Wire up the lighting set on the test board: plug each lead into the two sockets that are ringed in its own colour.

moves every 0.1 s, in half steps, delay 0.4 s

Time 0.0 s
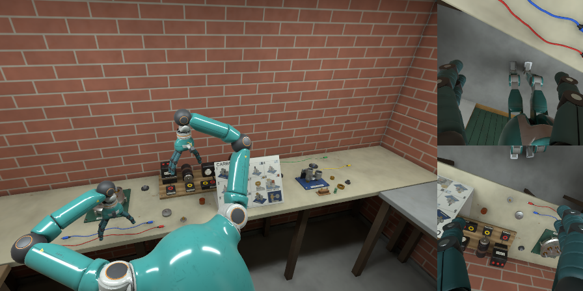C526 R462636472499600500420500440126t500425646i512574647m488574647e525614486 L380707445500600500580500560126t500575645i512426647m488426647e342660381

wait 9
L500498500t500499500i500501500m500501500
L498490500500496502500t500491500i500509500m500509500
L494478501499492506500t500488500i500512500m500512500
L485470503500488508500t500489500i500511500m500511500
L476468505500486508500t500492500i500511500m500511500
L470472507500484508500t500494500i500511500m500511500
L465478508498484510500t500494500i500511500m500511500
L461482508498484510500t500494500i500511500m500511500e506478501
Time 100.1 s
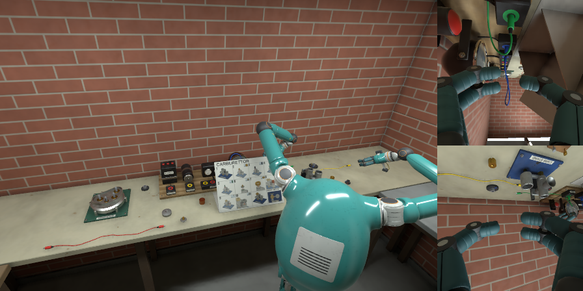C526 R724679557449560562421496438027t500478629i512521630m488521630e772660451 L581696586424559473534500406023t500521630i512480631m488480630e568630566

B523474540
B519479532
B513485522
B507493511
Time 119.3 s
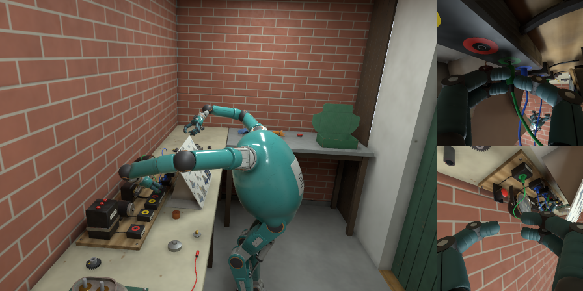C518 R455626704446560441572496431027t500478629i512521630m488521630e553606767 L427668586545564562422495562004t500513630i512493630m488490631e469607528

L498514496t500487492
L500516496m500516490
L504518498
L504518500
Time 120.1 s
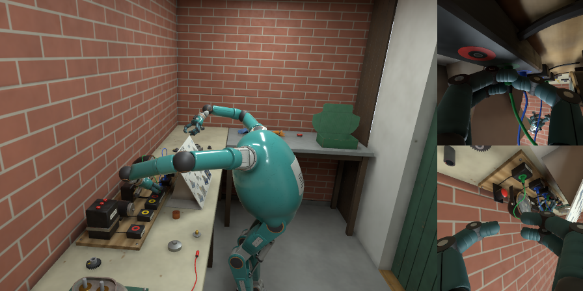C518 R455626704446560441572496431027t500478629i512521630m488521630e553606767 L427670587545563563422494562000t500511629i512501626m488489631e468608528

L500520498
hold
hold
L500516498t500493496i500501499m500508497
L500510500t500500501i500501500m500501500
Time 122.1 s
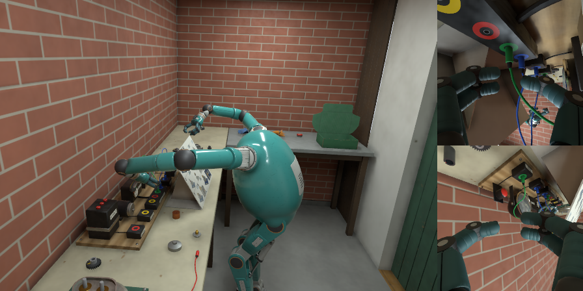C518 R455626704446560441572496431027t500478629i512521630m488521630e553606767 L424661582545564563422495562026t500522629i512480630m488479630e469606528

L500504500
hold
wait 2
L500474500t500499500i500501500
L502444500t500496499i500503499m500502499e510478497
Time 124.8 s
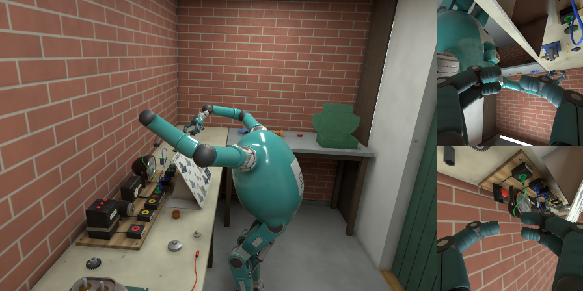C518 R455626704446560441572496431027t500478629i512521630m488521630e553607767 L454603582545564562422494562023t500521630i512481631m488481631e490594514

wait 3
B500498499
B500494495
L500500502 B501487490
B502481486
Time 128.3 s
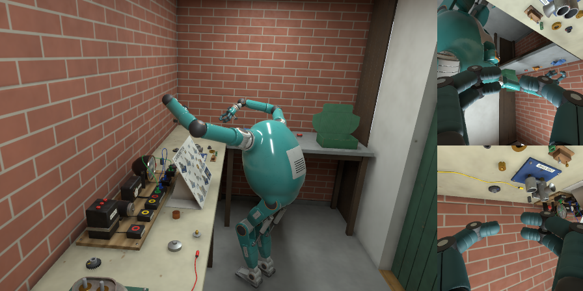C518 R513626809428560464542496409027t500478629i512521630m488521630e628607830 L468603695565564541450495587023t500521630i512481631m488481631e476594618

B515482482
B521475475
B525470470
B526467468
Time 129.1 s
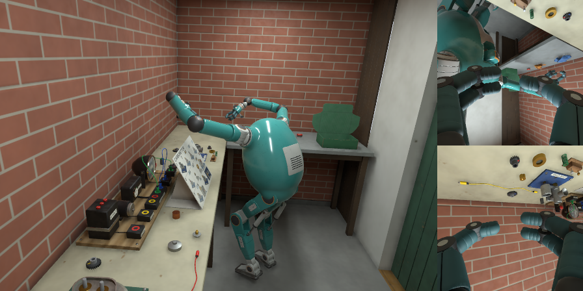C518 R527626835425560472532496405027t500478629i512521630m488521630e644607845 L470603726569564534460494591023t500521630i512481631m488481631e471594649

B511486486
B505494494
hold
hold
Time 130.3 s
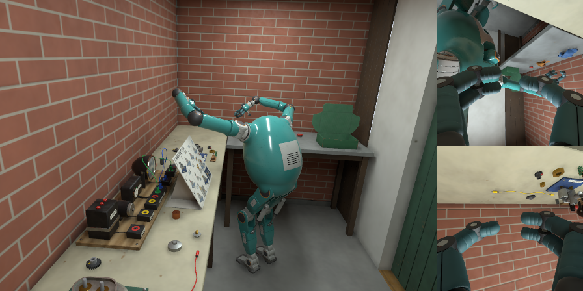C518 R542626857423560479523496403027t500478629i512521630m488521630e658607857 L475603754572564528468494595023t500521630i512481631m488481631e469594678

L482514556510524521500
L480518558512526523500
L480522558513526525500
L480524556513526525500
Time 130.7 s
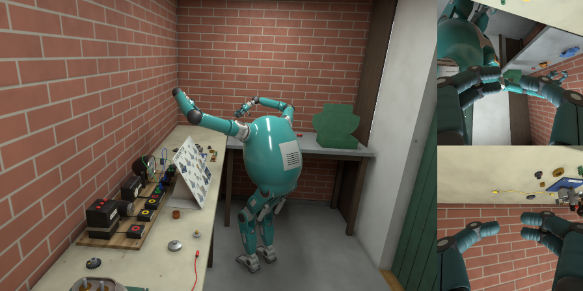C518 R542626857423560479523496403027t500478629i512521630m488521630e658607857 L473604760569568525477488597023t500521630i512481631m488481631e466593685

L480526556513526525500
L480528554513526525500
L482528554513524525500e499492544
L481530552513524525500
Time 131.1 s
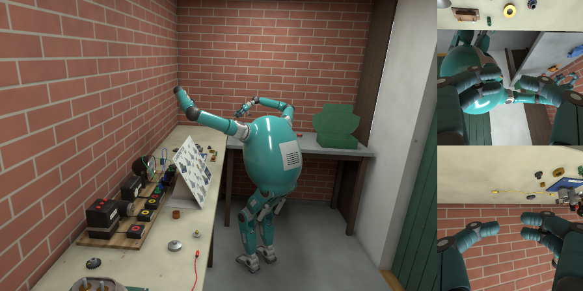C518 R542626857423560479523496403027t500478629i512521630m488521630e658607857 L469609773560578518500477597023t500521630i512481631m488481631e463591698

L481530552513526525500
L483534552513526525500
L483534552513526525500
L481536550513524525500
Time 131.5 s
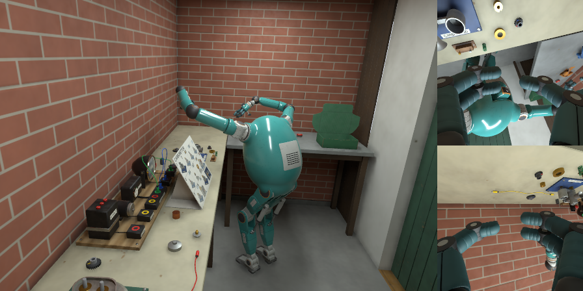C518 R542626857423560479523496403027t500478629i512521630m488521630e658606857 L464615784548586516524470592023t500521630i512481631m488481631e463589709

L481534550513524525500
L483536550513526525500
L483538548513526525500
L483538548512526523500
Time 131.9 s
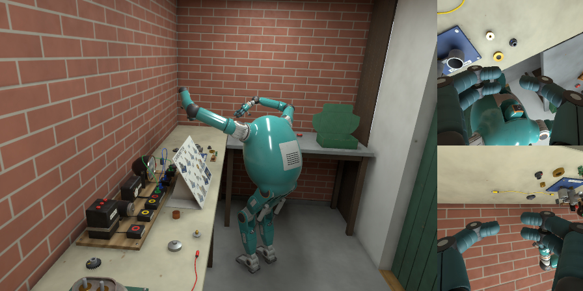C518 R542626857423560479523496403027t500478629i512521630m488521630e658607857 L460623796535592516547468582023t500521630i512481631m488481631e462590718

L483538548512526523500
L483540546513524525500e502506516
L485540546515526525500
L485540546515526525500
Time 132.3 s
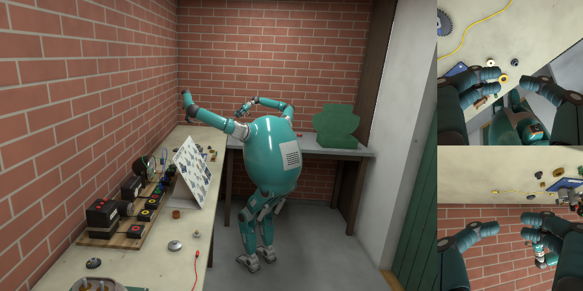C518 R542626857423560479523496403027t500478629i512521630m488521630e658607857 L457630805523595518565471570023t500521630i512481631m488481631e462592723

L485544546513526525500
L484542544513526525500
L484544542513524525500
L484546542513524525500
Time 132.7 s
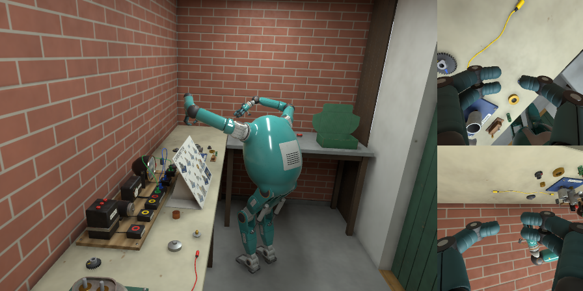C518 R542626857423560479523496403027t500478629i512521630m488521630e659606856 L453640817509596525584479550023t500521630i512481631m488481631e463595729

L484548542513526525500
L484548540512526523500
L486548538512526523500
L486550536513526525500
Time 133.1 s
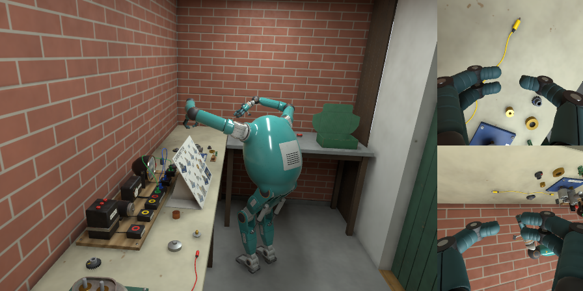C518 R542626857423560479523496403027t500478629i512521630m488521630e659606856 L449650827497594534594492532023t500521630i512481631m488481631e462599733

L487554533513526525500
L489558529515526525500e496522498
L490556523512524523500e496524498
L494544515510520519500e496522496
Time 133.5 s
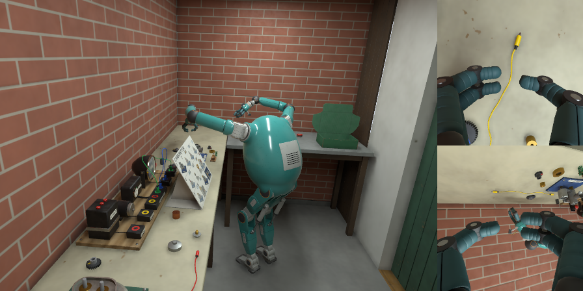C518 R542626857423560479523496403027t500478629i512521630m488521630e659606856 L446660835489589543599507512023t500521630i512481631m488481631e462605735

L497532508507514513500
L498518500
L500506500502502502500
hold
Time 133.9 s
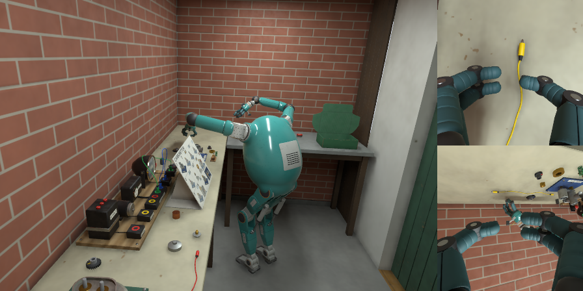C518 R542626857423560479523496403027t500478629i512521630m488521630e658607857 L444671840484583553598521497023t500521630i512481631m488481631e461609735

hold
L504504520
L508512539
L511520547500502500500
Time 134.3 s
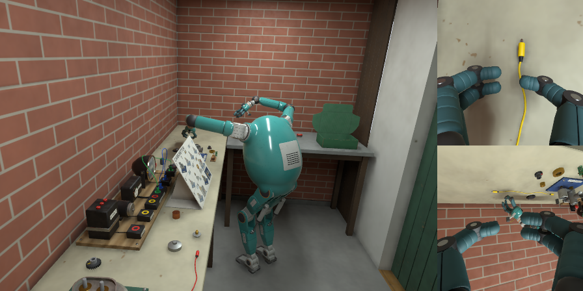C518 R542626857423560479523496403027t500478629i512521630m488521630e659607857 L444674841483581556596526493023t500521630i512481631m488481631e460612735

L511524543500504500500
L508530535
L505536526500502500500
L503532514
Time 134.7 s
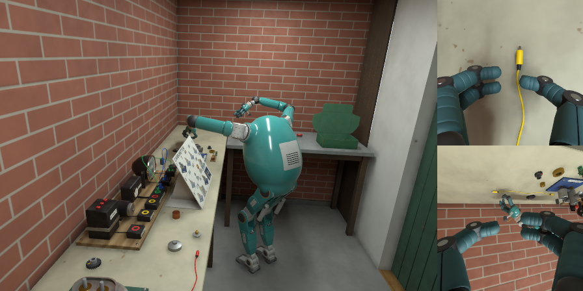C518 R542626857423560479523496403027t500478629i512521630m488521630e659607857 L446676848483581556596525492023t500521630i512481631m488481631e462614741

L501520506
hold
L500502498
hold
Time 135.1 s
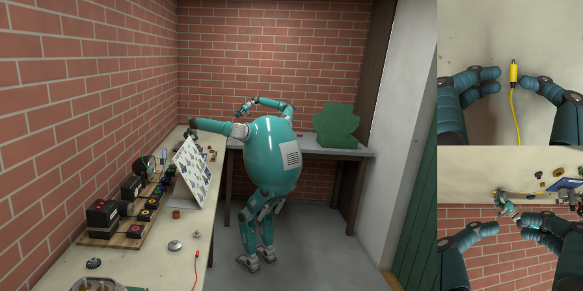C518 R542626857423560479523496403027t500478629i512521630m488521630e658607857 L447683853484581556596525490023t500521630i512481631m488481631e465619747

hold
hold
hold
L498500502t500495500i500505500m500505500
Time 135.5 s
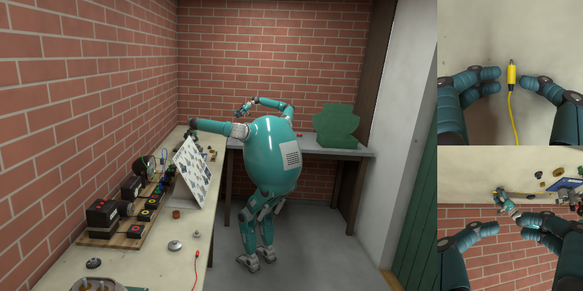C518 R542626857423560479523496403027t500478629i512521630m488521630e658607857 L447684853484581556596525490023t500521630i512481631m488481631e465619748

L498502502
L500504502t500495500i500506500m500505500
L500506500t500497500i500506500m500505500
Lt500497500i500505500m500505500
Lt500497500m500504500
L500502500t500496500
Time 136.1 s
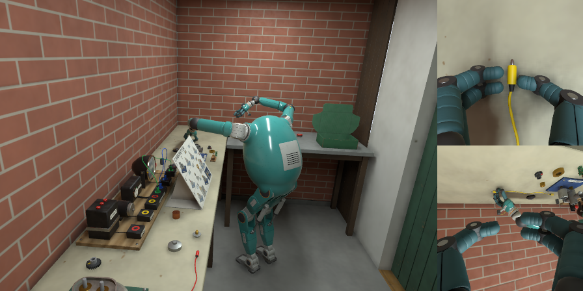C518 R542626857423560479523496403027t500478629i512521630m488521630e658607857 L447684854484581556596525490014t500516630i512485631m488485631e465620748

Lt500500499i500502499m500501499
Lt500500499m500502499
Li500502499
Lt500498499i500503499m500503499
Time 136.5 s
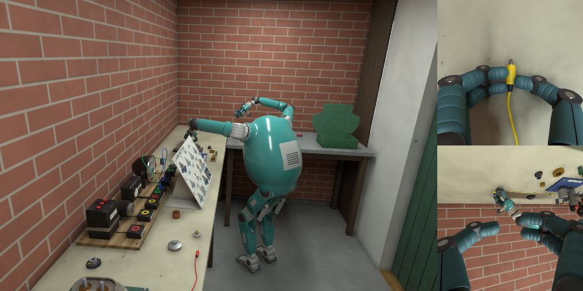C518 R542626857423560479523496403027t500478629i512521630m488521630e659607857 L447685854484581556596525490006t500513630i512490631m488489631e465620748

L500500500
L500494500
L500486500t500497498
L500478500t500497499
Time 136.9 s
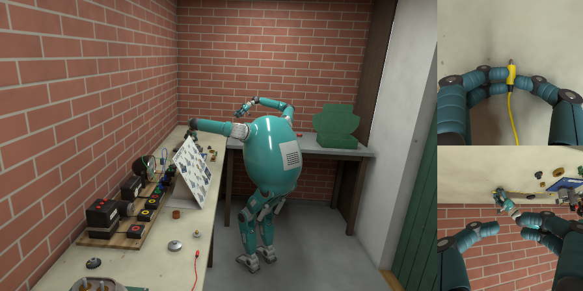C518 R542626857423560479523496403027t500478629i512521630m488521630e658607857 L447685854484581556596525490006t500514629i512491631m488490630e465620748

L500474500
L500472500i500500501
L500472500m500503498
L500482500
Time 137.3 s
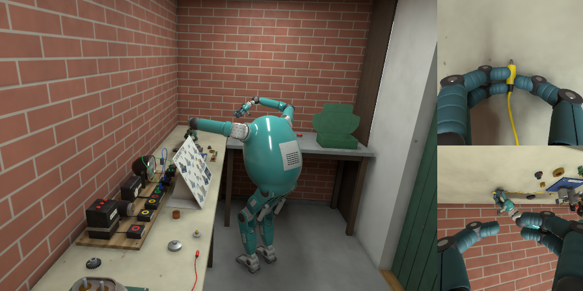C518 R542626857423560479523496403027t500478629i512521630m488521630e658607857 L447683854484581556596525490005t500513629i512493630m488490631e465619748

Li500501499
Lt500498499
hold
hold
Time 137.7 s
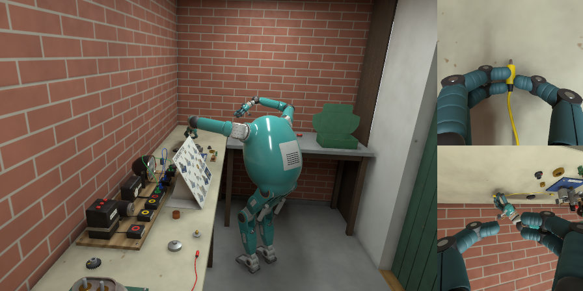C518 R542626857423560479523496403027t500478629i512521630m488521630e659607857 L447677854484581556596525490005t500513630i512493631m488490631e465616747

L501474492502504500500
L500446482506510499500
L499420472508514499500
L500410466510516499500
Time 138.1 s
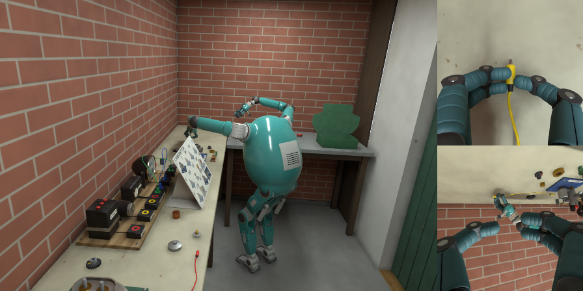C518 R542626857423560479523496403027t500478629i512521630m488521630e658607857 L447677854484581556596525490004t500513630i512494630m488490631e465616747

L502402466510518499500
L506402465510518497500
L511402467510518497500e495466450
L513402467510518497500
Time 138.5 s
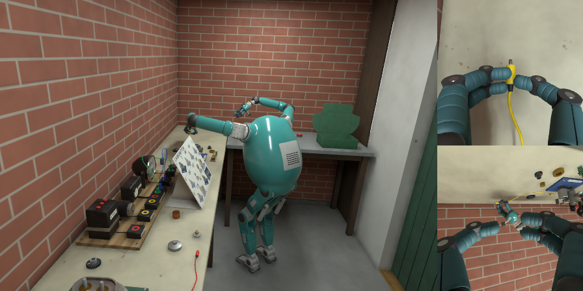C518 R542626857423560479523496403027t500478629i512521630m488521630e659607857 L447664849489579561595526484004t500513630i512494630m488490631e462612741

L515402466510518495500
L517408466510518495500
L521406466510518497500
L525406465510518495500
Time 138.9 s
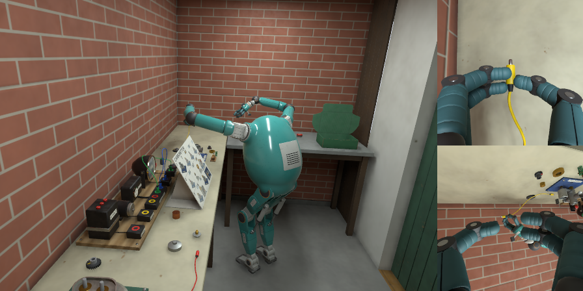C518 R542626857423560479523496403027t500478629i512521630m488521630e659606856 L449640841500573568593526473004t500513630i512494630m488490631e460604727

L529408467510518495500
L533408468510518495500
L537410468510518495500e506474483
L541412468508518495500
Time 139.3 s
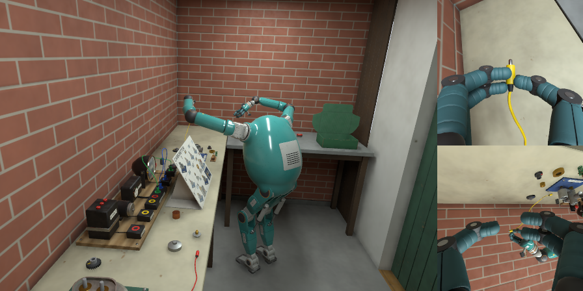C518 R542626857423560479523496403027t500478629i512521630m488521630e659606856 L453620834511568573589525463004t500513630i512494630m488490631e460600720

L547414467507518493500
L551414469509518493500
L553420470509518493500
L557422472507518493500
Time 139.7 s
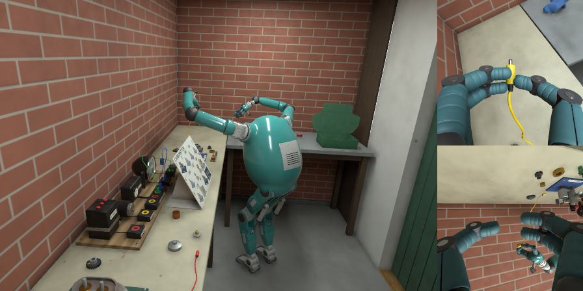C518 R542626857423560479523496403027t500478629i512521630m488521630e658607857 L461600826523562575585525453004t500513630i512494630m488490631e461595716

L563426471507518493500
L570428473507518493500
L572434472507518493500e508478499
L574438476507518491500
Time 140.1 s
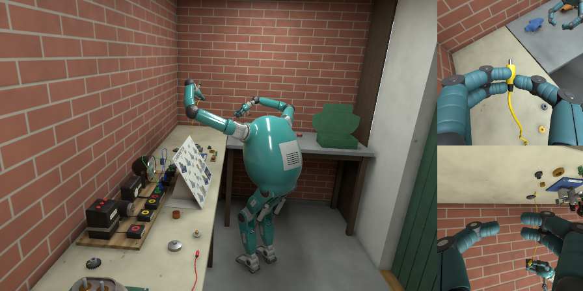C518 R542626857423560479523496403027t500478629i512521630m488521630e658607857 L473582820536556574579524443004t500513630i512494629m488490631e462591714

L578442476507518491500
L584448477507518491500
L586450477507518491500
L588456477505518491500
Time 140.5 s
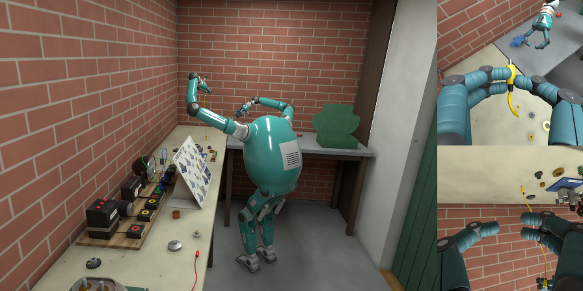C518 R542626857423560479523496403027t500478629i512521630m488521630e659606856 L489567813549550572572523435004t500513630i512494629m488490631e464587714

L592460476505518491500e507488507
L594466478505518491500e507488509
L594470476507518491500e505492510
L590476475505518491500e505492508
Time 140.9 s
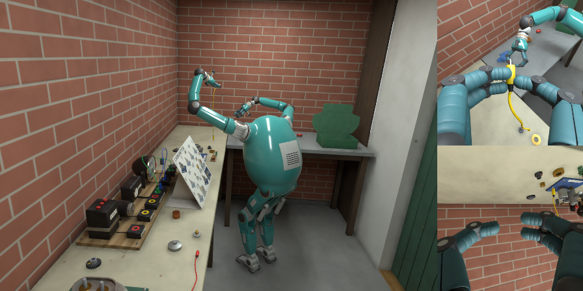C518 R542626857423560479523496403027t500478629i512521630m488521630e658606857 L508556808561543567564522427004t500513630i512494629m488490631e465584717

L572484476503514492500
L550492481501510494500
L523498490
L506500495
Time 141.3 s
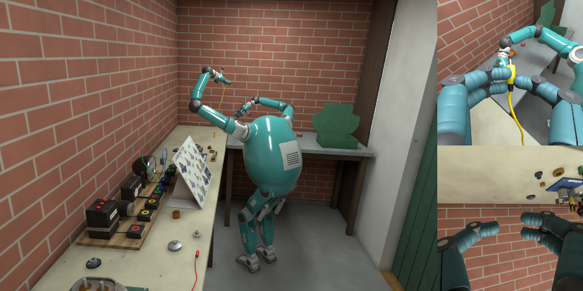C518 R542626857423560479523496403027t500478629i512521630m488521630e658607857 L528549802572536559556521420004t500513630i512494629m488490631e466582718

hold
hold
hold
hold
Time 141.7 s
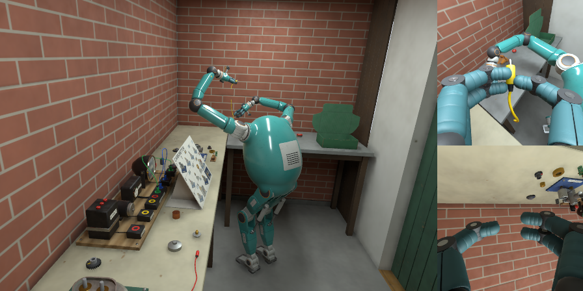C518 R542626857423560479523496403027t500478629i512521630m488521630e658607857 L535548799575534556553520417004t500513630i512494629m488490631e467581719

hold
hold
hold
hold
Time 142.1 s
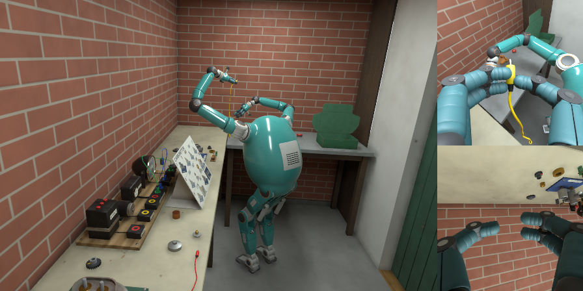C518 R542626857423560479523496403027t500478629i512521630m488521630e658607857 L535548799575534556553520417004t500513630i512494629m488490631e466582719

hold
hold
hold
hold
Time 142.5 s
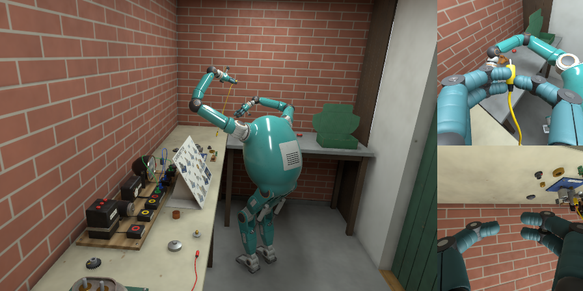C518 R542626857423560479523496403027t500478629i512521630m488521630e658607857 L535548799575534556553520417004t500513630i512494629m488490631e466582719

hold
hold
hold
hold
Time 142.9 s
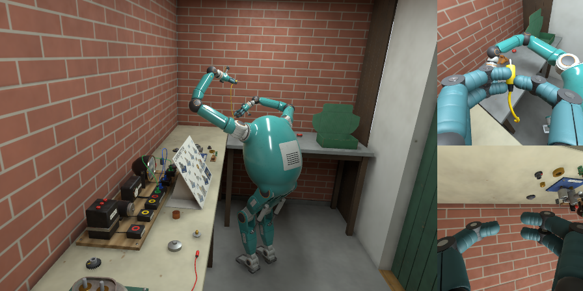C518 R542626857423560479523496403027t500478629i512521630m488521630e658607857 L535548799575534556553520417004t500513630i512494629m488490631e466582719

hold
hold
hold
B499501500
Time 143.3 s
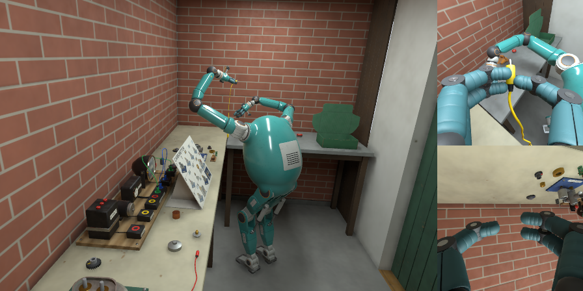C518 R542626857423560479523496403027t500478629i512521630m488521630e658607857 L535548799575534556553520417004t500513630i512494629m488490631e466582719

B498503501
B496505501
L500498498502500500500 B494507502
B492508502
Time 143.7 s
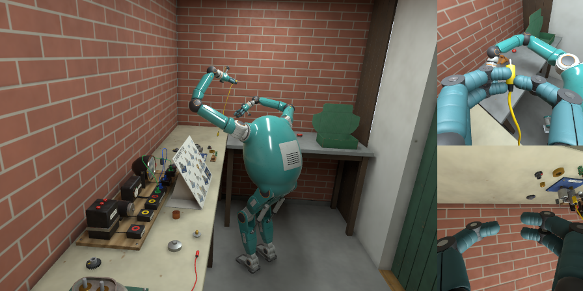C518 R542626857423560479523496403027t500478629i512521630m488521630e658607856 L535548799575534556553520417004t500513630i512494629m488490631e466582719

B491510502
B490512503
B488514504
B486516504
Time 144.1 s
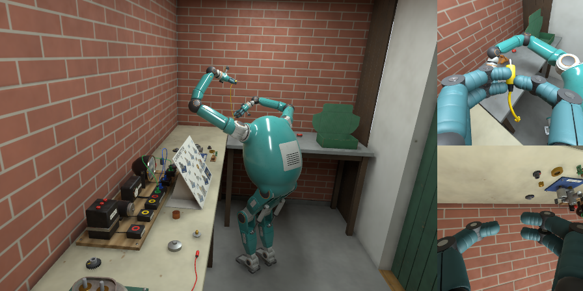C518 R541626854423560479524496403027t500478629i512521630m488521630e657607854 L534548796575534557553521418004t500513630i512494629m488490631e466582716

L500500498 B485518504
B484520504
B482521505
B480523506
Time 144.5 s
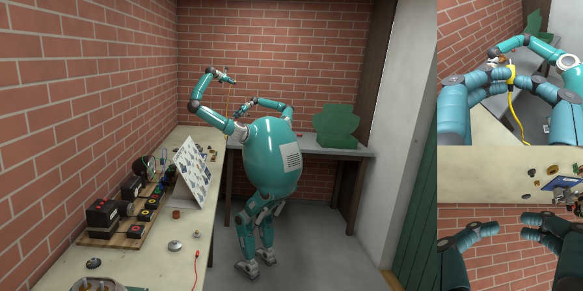C518 R538626845423560478525496403027t500478629i512521630m488521630e654607846 L531548787574533558554521418004t500513630i512494629m488490631e464582705

B479524506
Lt500498498i500499501 B478526506
B477527506
B476528507
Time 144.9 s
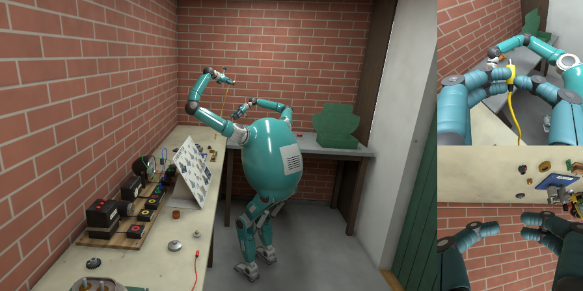C518 R533626833423560477526496404027t500478629i512521630m488521630e650607835 L528548775574533559555521419004t500513630i512494629m488490631e462582692

B474530508
B473531508
B472533508
B471534508
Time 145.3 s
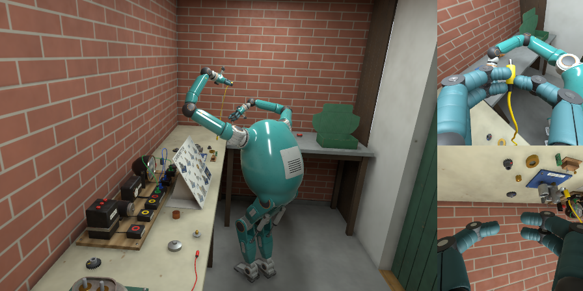C518 R528626817424560475528496404027t500478629i512521630m488521630e644607822 L523548759572533560557521420004t500513629i512494630m488490631e459582674

B470535508
B469535508
B469536509
B468537509
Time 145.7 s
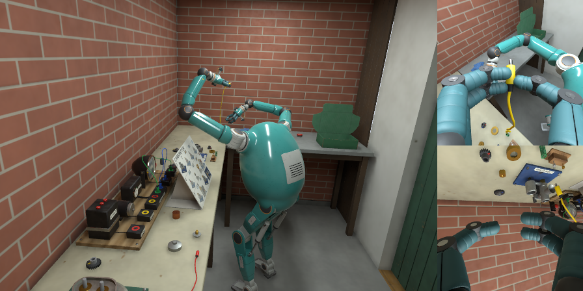C518 R522626797424560473530496405027t500478629i512521630m488521630e638607805 L519548739571533562559521422004t500513629i512494630m488490631e456582653

B467538509
B467539509
B466539510
B466540510
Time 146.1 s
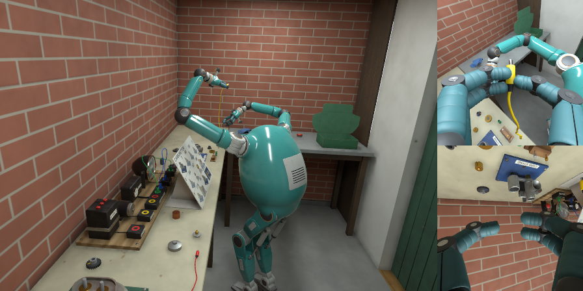C518 R516626775425560471533496406027t500478629i512521630m488521630e631607785 L514548716569533564561521423004t500513629i512494630m488490631e454582629

Lt500498499i500501500 B465540510
B465540510
B465541510
B465541510
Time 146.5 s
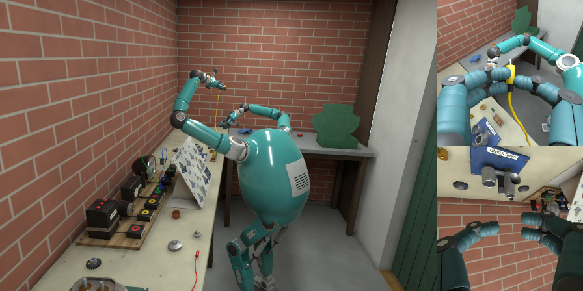C518 R509626750426560469536496407027t500478629i512521630m488521630e625607764 L510548692567533566563521425005t500513629i512493630m488490631e452582603

Li500499500 B465541510
B465540509
B465540509
B465540510
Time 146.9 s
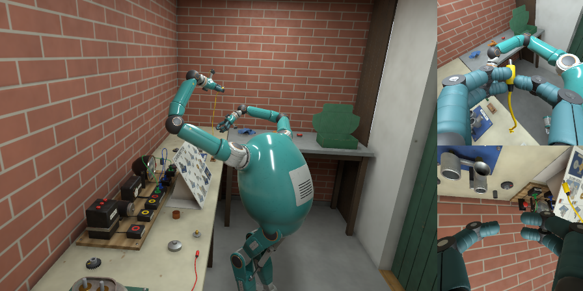C518 R504626725427560467538496408027t500478629i512521630m488521630e619607743 L506548667565533568565521427004t500513629i512494630m488490631e451582576

B465540510
B466540510
B467539509
B467538509
